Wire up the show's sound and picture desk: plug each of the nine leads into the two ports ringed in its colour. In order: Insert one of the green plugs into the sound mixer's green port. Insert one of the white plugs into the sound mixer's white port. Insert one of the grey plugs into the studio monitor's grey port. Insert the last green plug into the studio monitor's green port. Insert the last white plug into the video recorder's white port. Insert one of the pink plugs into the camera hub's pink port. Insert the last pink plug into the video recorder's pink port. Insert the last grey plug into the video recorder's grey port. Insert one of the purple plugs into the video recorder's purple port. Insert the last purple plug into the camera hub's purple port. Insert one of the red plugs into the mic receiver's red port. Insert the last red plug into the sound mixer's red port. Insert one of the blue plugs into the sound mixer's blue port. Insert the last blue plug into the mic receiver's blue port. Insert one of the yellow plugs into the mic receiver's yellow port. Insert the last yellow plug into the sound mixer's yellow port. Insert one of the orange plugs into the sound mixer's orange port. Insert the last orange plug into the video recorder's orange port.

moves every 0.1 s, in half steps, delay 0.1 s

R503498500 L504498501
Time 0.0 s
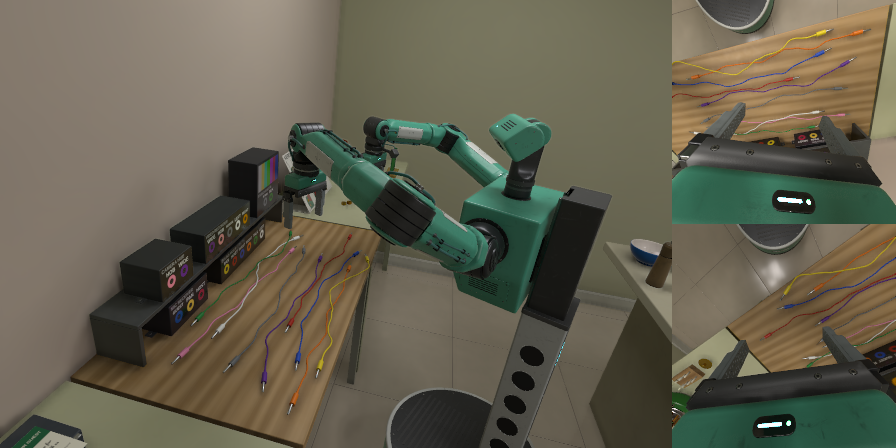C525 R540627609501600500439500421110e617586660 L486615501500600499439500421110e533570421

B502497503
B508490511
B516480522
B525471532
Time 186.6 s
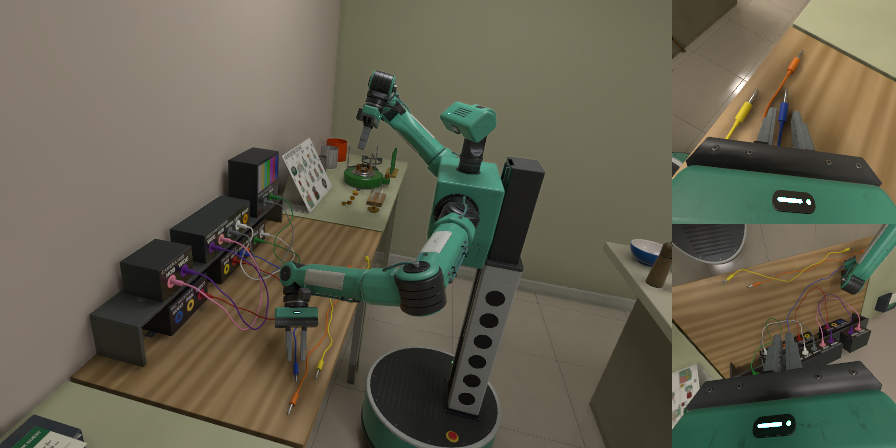C525 R527587590478593471474466410005e560566693 L488693454508570429401500488022e554621441

L503514492
L501506498
hold
hold
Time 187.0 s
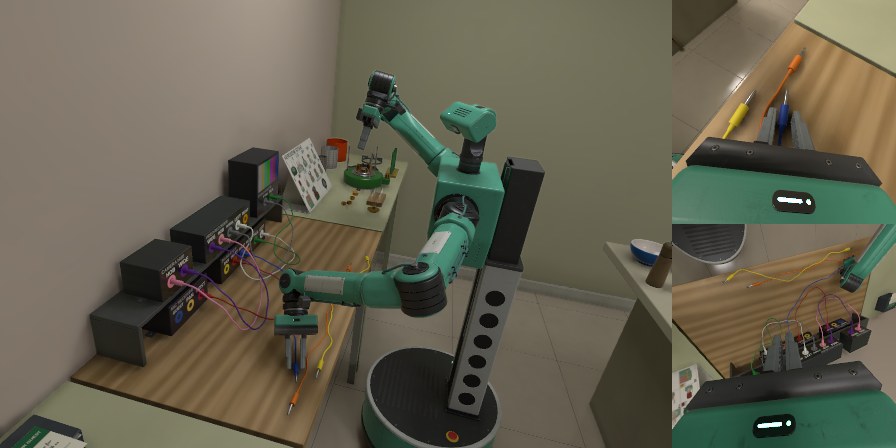C525 R527587591478593471474466410005e560566693 L488695453508570429401500488022e554622441

L503496502502500501477
hold
L503496500500500500500
hold
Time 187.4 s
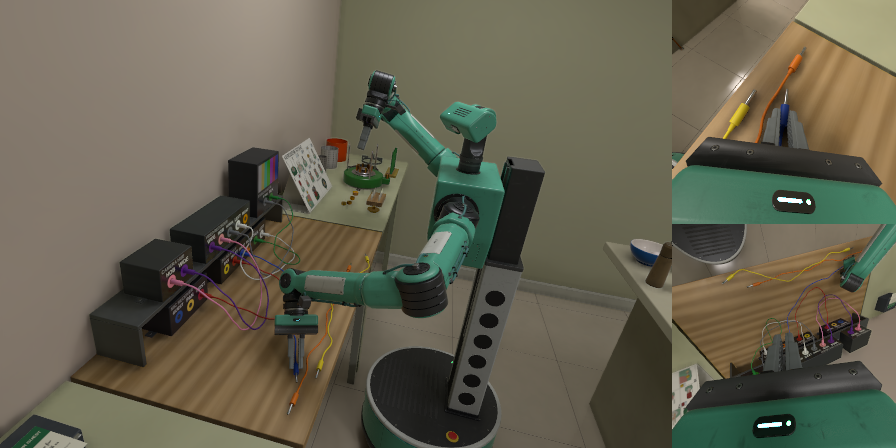C525 R527587591478593471474466410005e560566693 L488695453508571430401500488011e554622441

L502498501
hold
hold
L498484506
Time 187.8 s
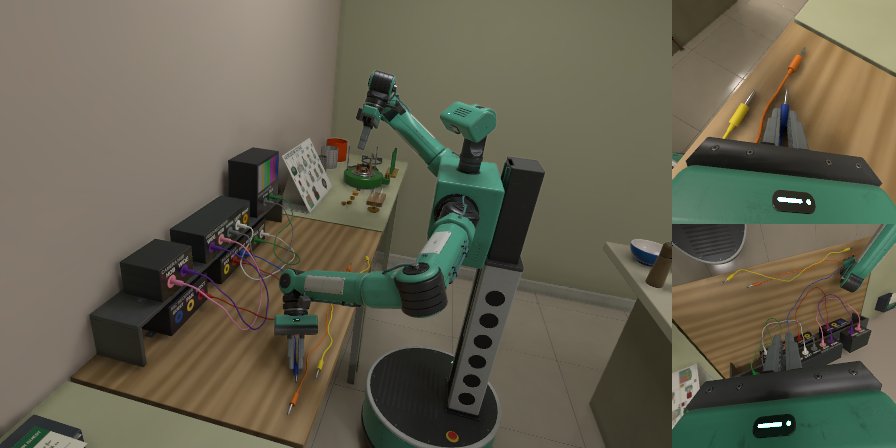C525 R527587591478593471474466410005e560566693 L488695453508570430401500488011e554622441

L491468513500504500500
L478440524500518500500
L469420534500534500500
L465416536500548500500
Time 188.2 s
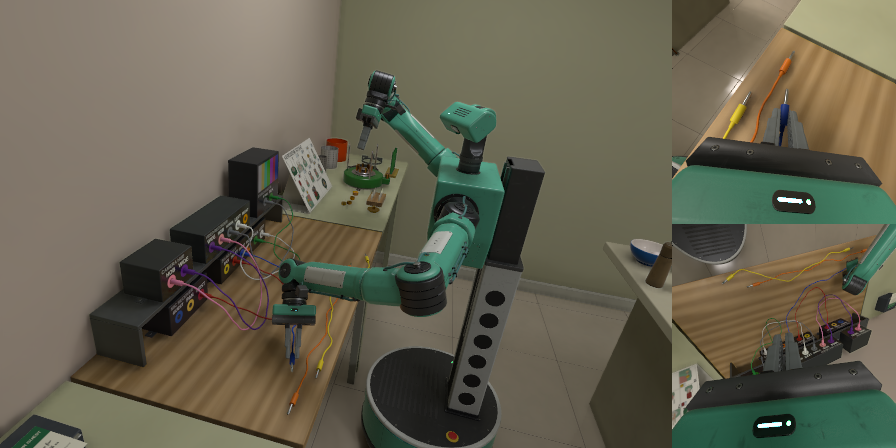C525 R527587591478593471474466410005e560566693 L484685457500571429400500501011e555621441

L461424534499558502500
L452432533499562502500
L444438534499562502500
L434450534500562500500
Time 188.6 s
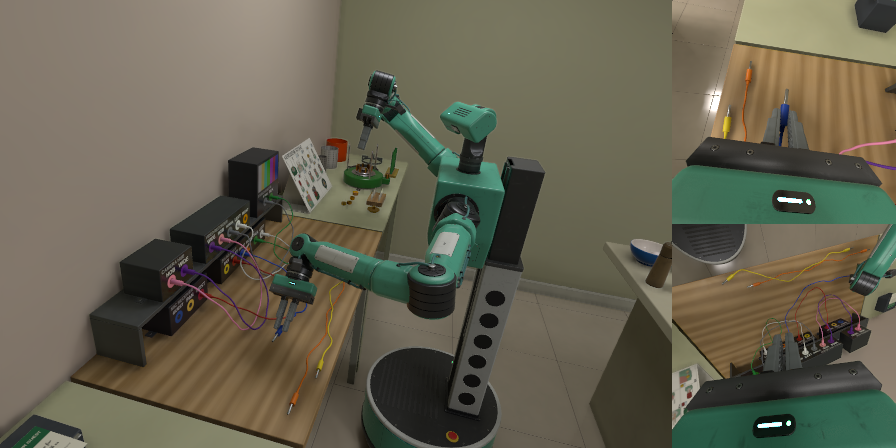C525 R527587591478593471474466410005e560566693 L474671464470571436409500542011e560621439

L425462533500562500500
L419474531500562500500
L416484529499564502500
L416492529499564502500e498494503
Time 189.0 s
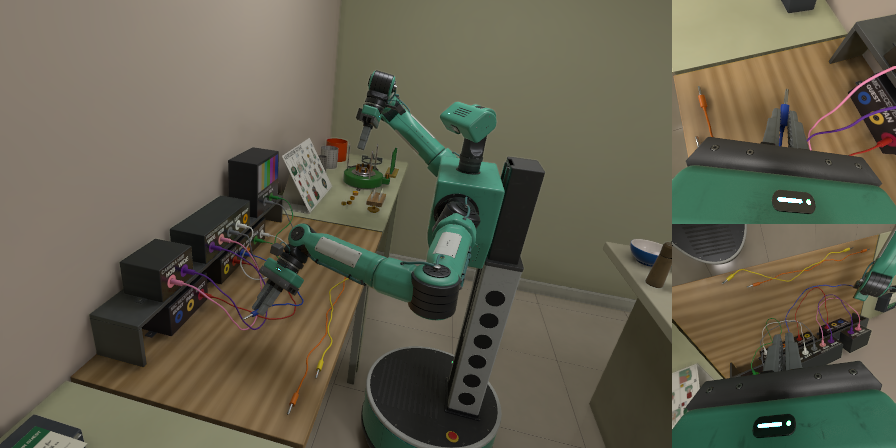C525 R527587591478593471474466410005e560566693 L457665470445571455437501578011e560620438

L417496527502562501500e494492505
L418498530502562501500e487490508
L419500528502564501500e480490511
L420504529500564500500
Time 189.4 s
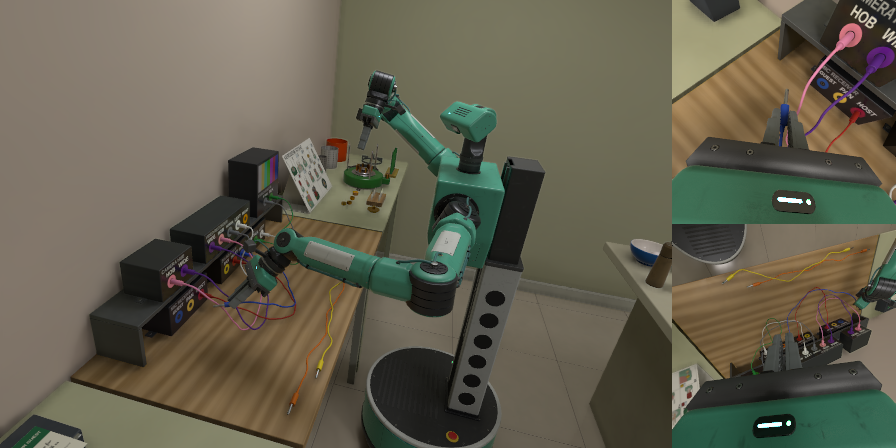C525 R527587591478593471474466410005e560566693 L439665476431571484477500597011e558619440

L425510530500562500500
L432526530500560500500
L440542526502554501500
L453564518502534501500
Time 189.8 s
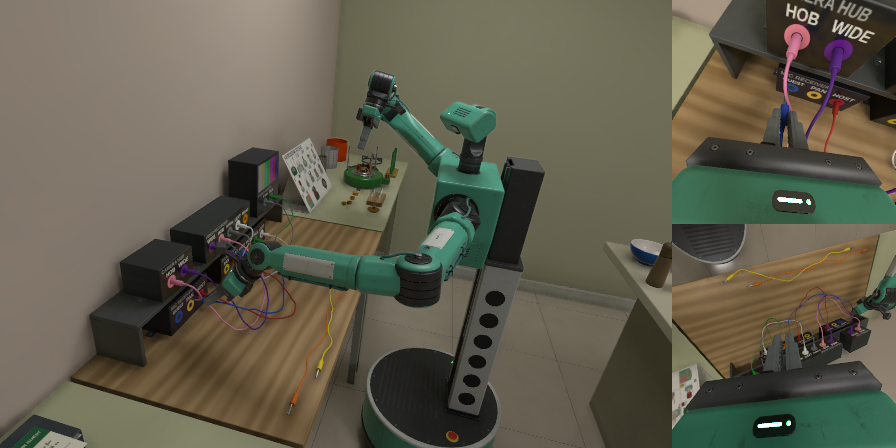C525 R527587591478593471474466410005e560566693 L424671482431571514520501598011e549616444

L466580510
L478572507
L487552505
L494530505
